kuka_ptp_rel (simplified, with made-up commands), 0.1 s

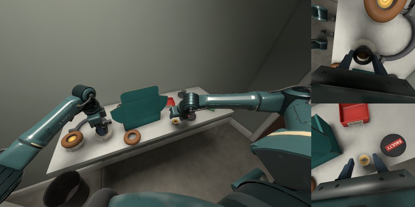R joints 79 70 -96 120 -131 66 72, 473 -320 58, 49 -10 -86, -21 -98 0, 56. L joints 63 13 -56 73 -125 105 141, 543 79 64, 1 0 -100, 100 7 1, 55. Torso joints 357. Base. Head -23 38. Camera 109 -34 498, 73 -31 -61, -39 -92 0

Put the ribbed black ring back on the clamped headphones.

L: PTP_REL {A1 -0.23, A2 -0.01, A3 -0.15, A4 -0.18, A5 -0.15, A6 -0.37, A7 -0.11}
L: GRIP(46.3)
